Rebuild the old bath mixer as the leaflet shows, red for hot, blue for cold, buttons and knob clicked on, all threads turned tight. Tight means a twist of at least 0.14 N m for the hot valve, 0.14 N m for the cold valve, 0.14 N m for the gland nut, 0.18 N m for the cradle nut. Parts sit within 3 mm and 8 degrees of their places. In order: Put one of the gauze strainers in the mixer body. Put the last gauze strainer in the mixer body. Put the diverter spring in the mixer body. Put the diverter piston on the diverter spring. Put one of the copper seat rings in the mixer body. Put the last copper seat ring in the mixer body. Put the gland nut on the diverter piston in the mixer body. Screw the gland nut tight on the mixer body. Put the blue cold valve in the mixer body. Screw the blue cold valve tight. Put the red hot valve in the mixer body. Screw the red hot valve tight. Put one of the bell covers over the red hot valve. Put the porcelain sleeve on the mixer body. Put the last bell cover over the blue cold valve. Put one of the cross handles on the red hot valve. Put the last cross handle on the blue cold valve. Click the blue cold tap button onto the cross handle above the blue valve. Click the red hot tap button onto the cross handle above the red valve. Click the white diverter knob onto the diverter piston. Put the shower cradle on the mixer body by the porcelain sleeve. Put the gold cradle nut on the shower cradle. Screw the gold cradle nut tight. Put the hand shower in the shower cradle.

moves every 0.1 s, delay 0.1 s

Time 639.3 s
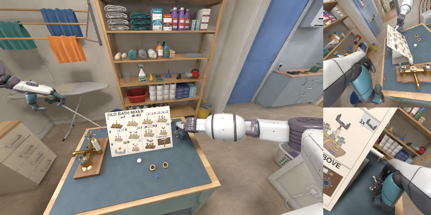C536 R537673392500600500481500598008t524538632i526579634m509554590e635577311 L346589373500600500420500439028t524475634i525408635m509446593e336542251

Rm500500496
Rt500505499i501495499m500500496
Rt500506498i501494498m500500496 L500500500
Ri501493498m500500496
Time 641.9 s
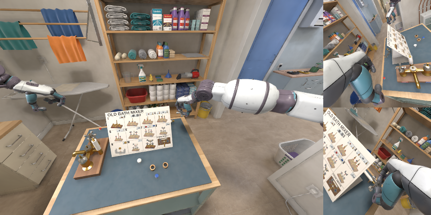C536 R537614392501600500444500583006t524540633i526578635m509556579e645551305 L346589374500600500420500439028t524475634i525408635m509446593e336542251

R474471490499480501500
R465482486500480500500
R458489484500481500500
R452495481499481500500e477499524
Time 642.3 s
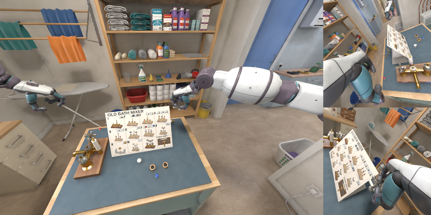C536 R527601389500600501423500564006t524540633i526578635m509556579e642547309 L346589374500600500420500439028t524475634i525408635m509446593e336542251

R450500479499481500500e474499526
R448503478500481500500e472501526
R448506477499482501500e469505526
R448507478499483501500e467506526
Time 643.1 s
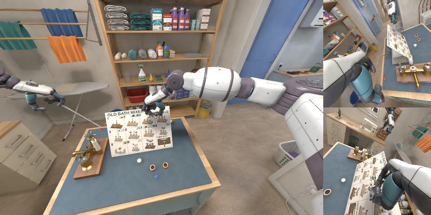C536 R486604371500600500402500518006t524540633i526578635m509556579e618549330 L346589373500600500420500439028t524475634i525408635m509446593e335542251

R448509477500483501500e456509522
R448509477500483501500e453509521
R448508478500483500500e451510519
R448508478500484500500e449510517
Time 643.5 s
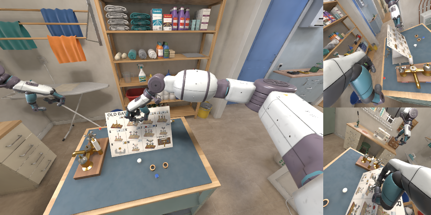C536 R465607363500600500400500494006t525540632i526578635m509556579e600553339 L346589373500600500420500439028t524475634i525408635m509446593e336542251

R448508478500484501500e447510515
R448509477500483501500e446511513
R449508477500483501500e444511510
R448507478500483500500e442510507
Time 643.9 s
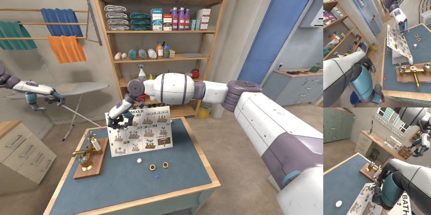C536 R444611354500600500404500470006t525540632i526578635m509556579e578557346 L346589373500600500420500439028t524475634i525408635m509446593e336542251

R448509478500484500500e440510504
R448510477500483500500e439511501
R449510477500483501500e439510498
R448509478501483501500
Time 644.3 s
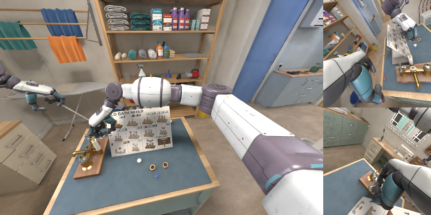C536 R425614346500600500413500451006t525540632i526578635m509556579e554561348 L346589374500600500420500439028t524475634i525408635m509446593e336542251

R449512478501484500500
R449513478501484500500
R453516479500484500500e439509485
R459520482500486500500e446509483
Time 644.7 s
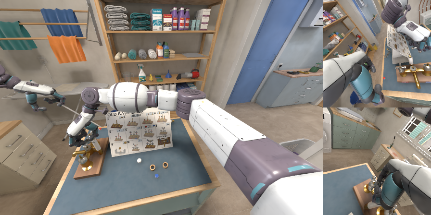C536 R404618338500600500427500432006t525540632i526578635m509556579e528566345 L346589374500600500420500439028t524475634i525408635m509446593e336542251

R470524487501490501500e460511485
R484525493501494501500e478512489
R496521498501497501500
R501515500
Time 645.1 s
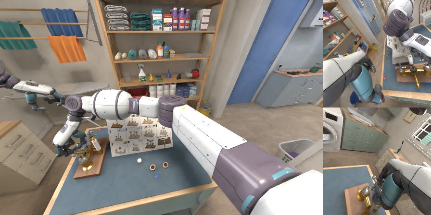C536 R389628331500600499441500419006t525540632i526578635m509556579e511570339 L346589374500600500420500439028t524475634i525408635m509446593e336542251

R501507501
hold
hold
hold
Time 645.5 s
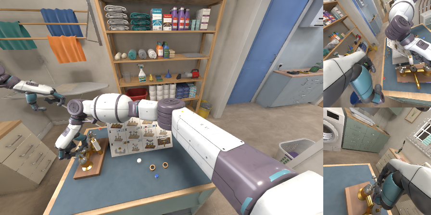C536 R388632331499600500442500419006t525540632i526578635m509556579e510573338 L346589374500600500420500439028t524475634i525408635m509446593e335542251

hold
R501502498500501499500
R502504497500502499500
R502506496500503500500
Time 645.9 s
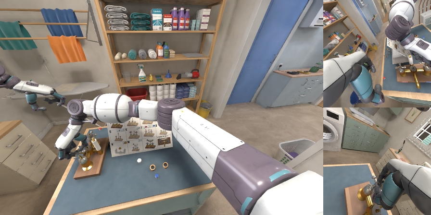C536 R389633331500600500441500419006t525540632i526578635m509556579e510573338 L346589374500600500420500439028t524475634i525408635m509446593e336542251

R502505496500503500500
R501505497500502500500
R500504499
R500504500
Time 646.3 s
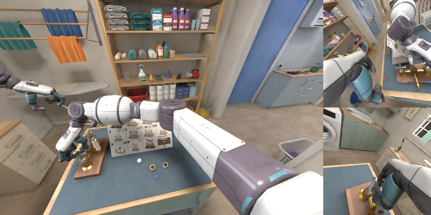C536 R389635329500600500438500421006t525540632i526578635m509556579e512574338 L346589374500600500420500439028t524475634i525408635m509446593e336542251

R500504500
R500503500
R500503500
hold
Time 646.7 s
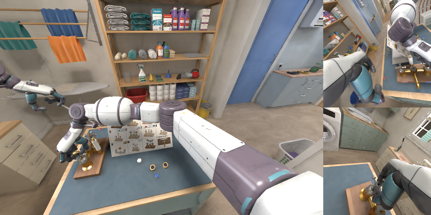C536 R389637329500600500438500421006t525540632i526578635m509556579e512575338 L346589374500600500420500439028t524475634i525408635m509446593e336542251

hold
hold
hold
R500506500
R500511499
